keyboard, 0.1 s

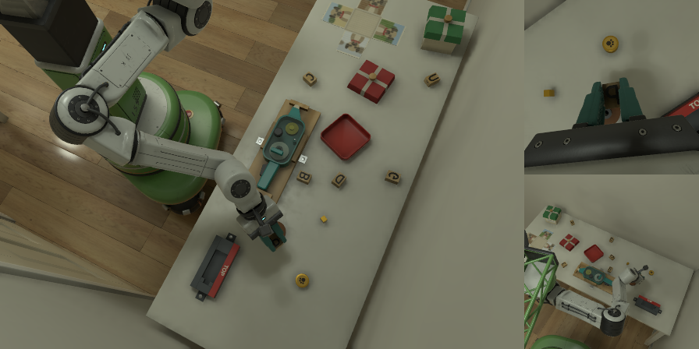R -46 1073 202, 36 82 -45, -78 0 -63, 25. Base. Camera 1165, -7 94 33, 100 7 0

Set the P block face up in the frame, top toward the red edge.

> a20 s9 q3 x25
